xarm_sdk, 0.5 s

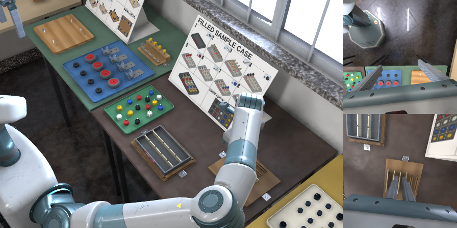R 608 -402 70, 0 1 -100, 99 -14 -1, 15. L 352 504 276, 0 0 -100, 0 100 0, 128. Base. Camera -54 -776 1093, 47 49 -74, 71 -70 -1
right.set_servo_cartesian([607.6, -401.5, 69.7, -179.7, -0.6, 81.9])
right.set_gripper_position(98)
left.set_servo_cartesian([352.2, 503.8, 276.1, -179.9, -0.1, -180.0])
left.set_gripper_position(850)
base.move(0.0, 0.0, 0.0)

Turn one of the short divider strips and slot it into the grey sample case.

right.set_servo_cartesian([628.5, -436.2, 53.0, -180.1, -0.1, 81.9])
left.set_servo_cartesian([352.3, 503.6, 276.2, -179.9, -0.1, -180.0])
base.move(0.0, 0.1, 0.0)
